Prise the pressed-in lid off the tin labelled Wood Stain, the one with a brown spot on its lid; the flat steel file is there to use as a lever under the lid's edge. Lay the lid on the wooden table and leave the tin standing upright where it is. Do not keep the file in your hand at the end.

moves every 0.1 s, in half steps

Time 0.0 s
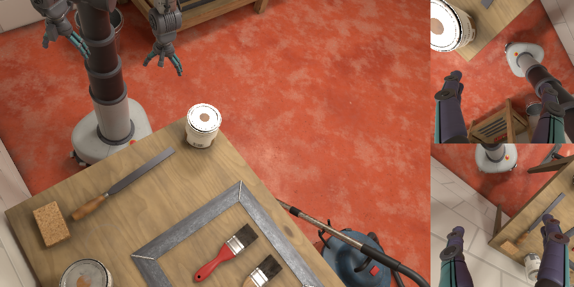C561 R436666389500600500599500486083t500450596i508549597m492549597e396595416 L494686400500600500401500514083t500550596i508451597m492451597e489589411

hold
R500502493507512497500t500504500i500496500m500496500 L493496483497504500500t500496500i500504500m500504500
R501508478519530494500t500507500i500493500m500493500 L480492456494512501500t500493500i500507500m500507500
R501514468529540491500t500510500i500490500m500490500 L471490440493518503500t500490500i500510500m500510500
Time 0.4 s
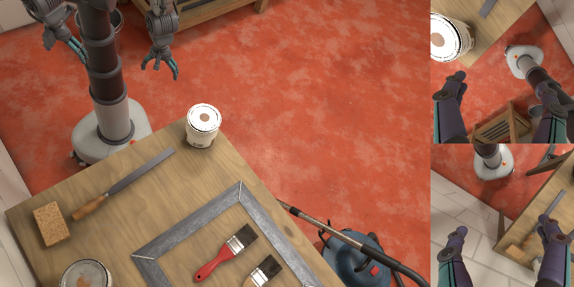C561 R436667386503600509596499472077t500456596i508543597m492543597e396598414 L491685394499600498402500520077t500545596i508456597m492456597e487589410

R499514467531542488500t500510500i500490500m500490500 L471490435492518501500t500489500i500510500m500510500
R501514468528544485500t500509500i500490500m500490500 L471488435492518501500t500491500i500511500m500511500
R499514470526544484500t500507500i500496500m500496500 L471488435492518504500t500493500i500504500m500504500
R498514469524544480500t500506500i500496500m500496500 L472490436492518504500t500495500i500504500m500504500
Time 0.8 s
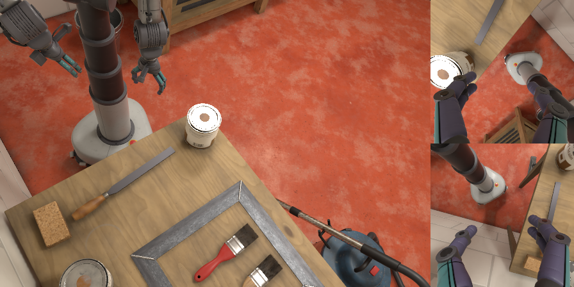C561 R436670380520594526581498442057t500466597i508534597m492534597e393608407 L485683380496600492406499533057t500534596i508466597m492466597e483590408

R499514467522544479500t500500501i500499500m500499500 L472490436490518503500t500499501i500504500m500504500
R501514468522542479500t500508500i500489499m500489499 L471488435490518503500t500486500i500516499m500516499
R499514470522542476500t500497499i500499499m500499499 L471488435492518504500t500503500i500501500m500501500
R499514470519544474500t500500499i500499500m500499500 L472488436493518503500t500502499i500498500m500498500
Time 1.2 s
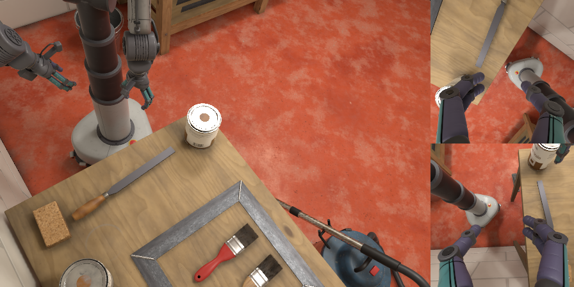C561 R437673373545584530558498419049t500468597i508529597m492529597e388617403 L479680365493599487411500546045t500530597i508473597m492473597e480593405

R499514470516544474500t500499499i500503500m500503500 L472488436492518504500t500504499
R498514472513542472500i500501500m500501500 L472488436492518504500
R500514473511542471500 L472490436492518504500
R500514473509544470500 L471490435494518505500
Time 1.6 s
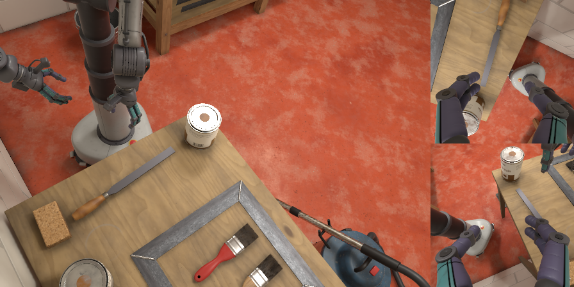C561 R437676366570569519529498404050t500469596i508530597m492530597e381624402 L472678351488598483418500558050t500531596i508470597m492470597e479598400

R500514473509544470500 L471488435494518505500
R500514473507542470500 L472488436494518505500
R501514471502542470500 L472490436494518505500
R503514472501544468500 L472490436493518507500
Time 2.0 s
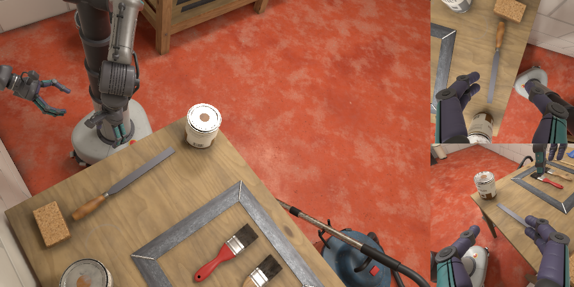C561 R438679360586550496496499400050t500469596i508530597m492530597e373632402 L466676337481596481427499568050t500531596i508470597m492470597e478606394

R501514474498544469500 L471488435493518507500
R500512480497532476500 L481490452495514504500
L491494479496506502500
R500500500500504497500
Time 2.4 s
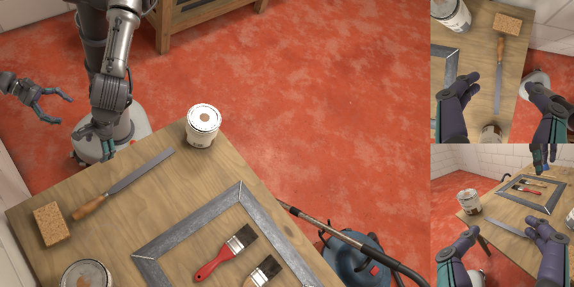C561 R438681356590538479477500403050t500469596i508530597m492530597e368640404 L462674329477595480433500574050t500531596i508470597m492470597e478616390

hold
hold
hold
R502502501 L500502500
R502510501e500512500 L500510500e500512500
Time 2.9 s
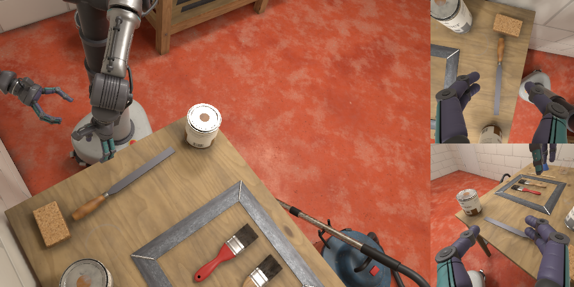C561 R438681356590538478477500403050t500469596i508530597m492530597e367641404 L462675329477595479433500574050t500531596i508470597m492470597e478616390

R500520500e500524500 L500520500e500522500
R500530500e500532500 L502530501e502532501
R500538500e500540500 L502540501e502540501
R500548500e500548500 L500548500e500546500
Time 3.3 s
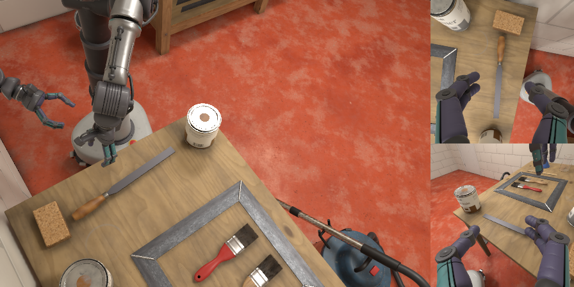C561 R438688356590538479477500403050t500469596i508530597m492530597e367648404 L463681329477595479433500574050t500531596i508470597m492470597e478622390

R500552500e502550501 L499552502e500548497
R500550500e502548501 L499550502e500546500
R499544502e500544500 L500544500e500544500
R499540502e500540500 L500540500e500542500
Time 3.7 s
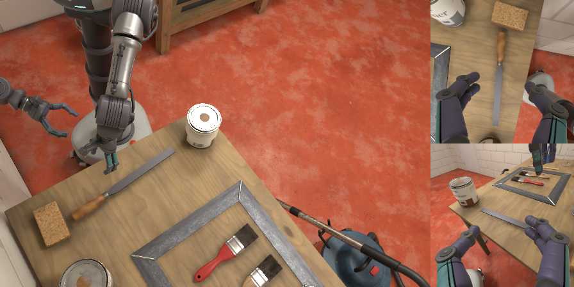C561 R438699356590538479477500403050t500469596i508530597m492530597e368658404 L462692329477595479433500574050t500531596i508470597m492470597e478632390

R500542500e500542500 L500540500e500542500
R502540501e500542500 L500540500e500540500
R502536501e500538500 L502536501e500538500
R499538502e500538500 L500538503e500540500
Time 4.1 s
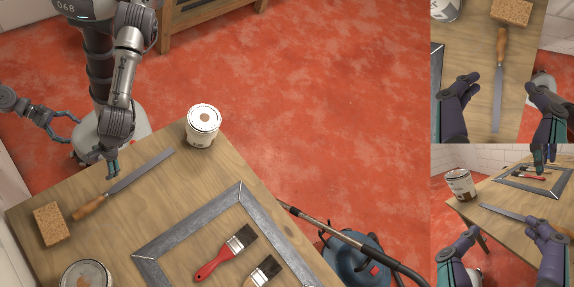C561 R438707356590538479477500403050t500469596i508530597m492530597e368667404 L463701329477595479433500574050t500531596i508470597m492470597e478641390

R499542502e500542500 L499542502e500544500
R500544500e500546500 L500546500e500546500
R500544500e500546500 L500544500e500544500
R500540500e500542500 L500540500e500542500
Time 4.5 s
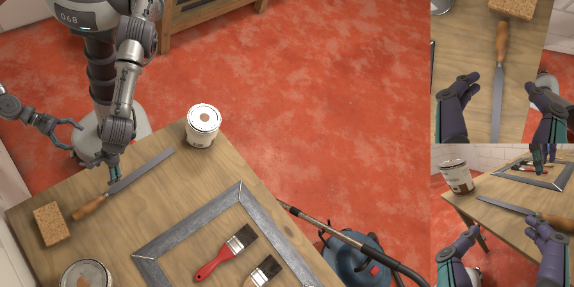C561 R438717356590538479477500403050t500469596i508530597m492530597e367677404 L462711329477595479433500574050t500531596i508470597m492470597e478651390

R500538500e500540500 L500538500e500540500
R500540500e500540500 L500540500e500540500
R502540501e500538500 L500538500e500538500
R500536503e500536500 L499536502e500536500
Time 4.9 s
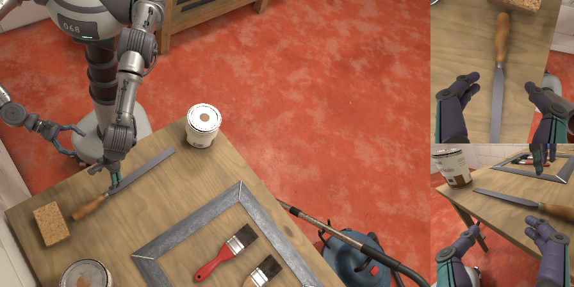C561 R438726356590538478477500403050t500469596i508530597m492530597e368685404 L462719329477595479433500574050t500531596i508470597m492470597e478660390

R499536502e500536500 L500536503e500536500
R500534500e500536500 L502534501e499538502
R500528500e497534500 L500528500e500536503
R500518500e497522500 L500518500e500526503
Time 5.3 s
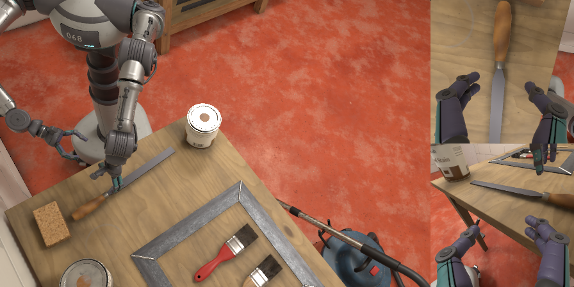C561 R438733356590538479477500403050t500469596i508530597m492530597e367693404 L462727329477595479433500574050t500531596i508470597m492470597e478667390

Re500508500 Le500510500
hold
hold
hold
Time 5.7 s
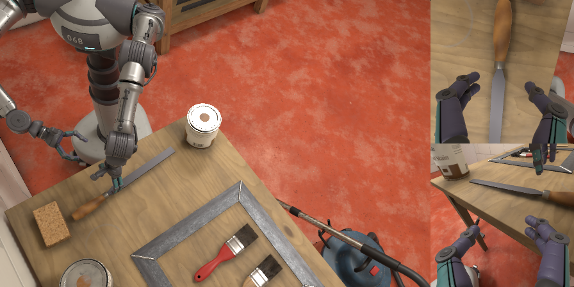C561 R438734356590538479477500403050t500469596i508530597m492530597e367694404 L463727329477595479433500574050t500531596i508470597m492470597e478669390

hold
L495526494t500499500i500501500m500501500
L491548489t500496500i500504500m500504500
L490554486t500489499i500508499m500508499
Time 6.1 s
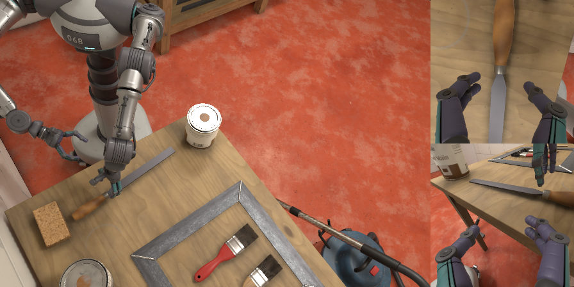C561 R438734356590538479477500403050t500469596i508530597m492530597e367694404 L461734327477595479433500574046t500529596i508472597m492472597e477673389

L491548489500498500500t500499500i500501500m500501500
L491540491t500499500i500501500m500501500
L493532493t500502500i500499500m500499500
L495520497
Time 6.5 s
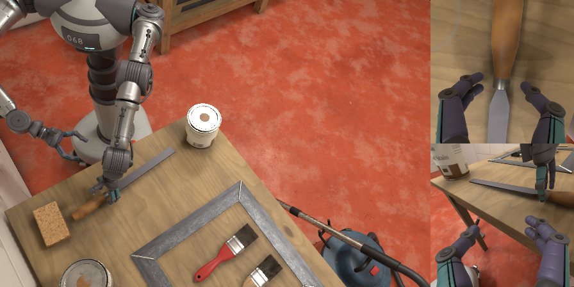C561 R438734356590538479477500403050t500469596i508530597m492530597e367694404 L460742325477595479432500573041t500527596i508474597m492474597e476684387

hold
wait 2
Lt500496500i500504500m500504500
Lt500495500i500505500m500505500
Lt500495500i500505500m500505500
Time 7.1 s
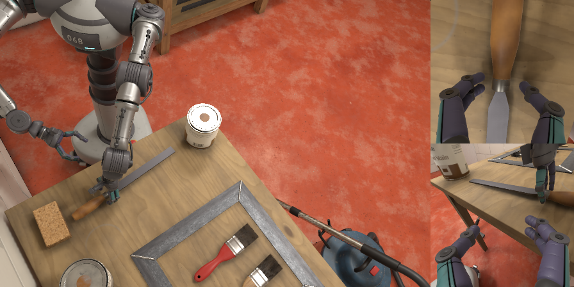C561 R438734356590538479477500403050t500469596i508530597m492530597e367694404 L460742325477595479432500573036t500524596i508476597m492476597e475685387

Lt500495500i500505500m500505500
Lt500495500i500505500m500505500
Lt500495500i500505500m500505500
Lt500495500i500505500m500505500
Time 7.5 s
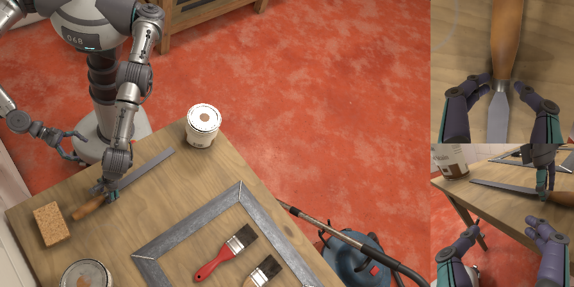C561 R438734356590538479477500403050t500469596i508530597m492530597e367694404 L460742325477595479432500573025t500518596i508482597m492482597e475685387

Lt500495500i500505500m500505500
Lt500495500i500505500m500505500
Lt500495500i500505500m500505500
Lt500492497i500506498m500506498
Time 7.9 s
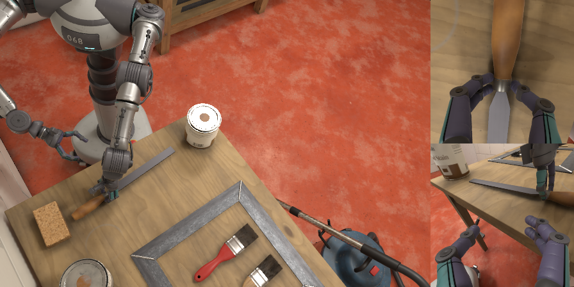C561 R438734356590538479477500403050t500469596i508530597m492530597e367694404 L460742325477595479432500573018t500514597i508486597m492486597e475685387

Lt500478487i500517492m500517492
Lt500468474i500527484m500526484
Lt500467471i500529482m500528482
L502484504i500530481m500526484
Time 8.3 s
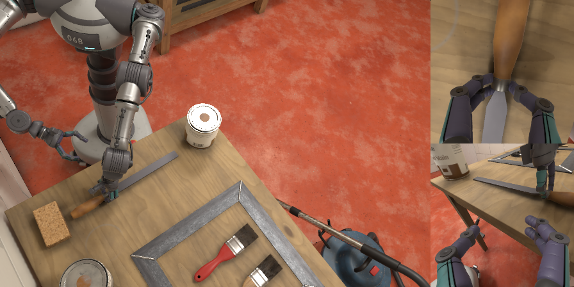C561 R438734356590538479477500403050t500469596i508530597m492530597e367694404 L460743325477595479432500573012t500510594i508486596m492488596e475685387

L503458510500502500500t500470475m500527483
L506446516498508499500t500471476m500528482
L508450523500518500500
L509464529500528500500
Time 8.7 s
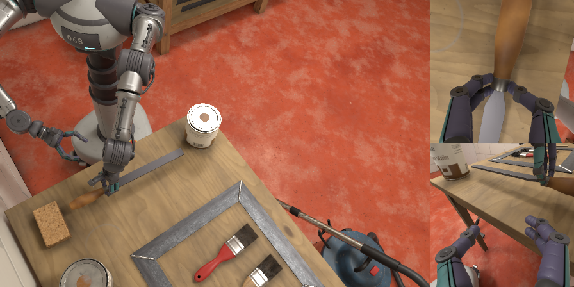C561 R438734356590538479477500403050t500469596i508530597m492530597e367694404 L460735328477595480435500576012t500510594i508486596m492488596e477673389

L511480533501538498500
L513492537501546498500
L515496538500550500500
L513496537500550500500
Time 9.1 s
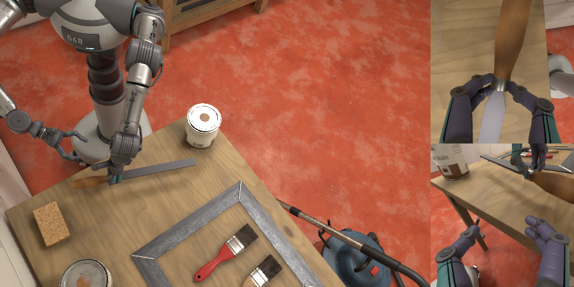C561 R438734356590538479477500403050t500469596i508530597m492530597e367694404 L463731336471595489465500594011t500510594i508486596m492488596e483667391

L513498537500550500500
L513498537500550500500
L513498537500548500500t500471477i500531480
L511504533500542500500
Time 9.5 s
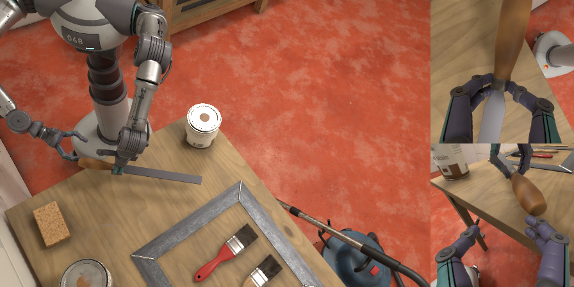C561 R438734356590538479477500403050t500469596i508530597m492530597e367694404 L466731344469595500501500600011t500510594i508486596m492488596e488664392

L509512526500534500500
L506522519500522500500
L505530513500510500500
L504536508501504498500
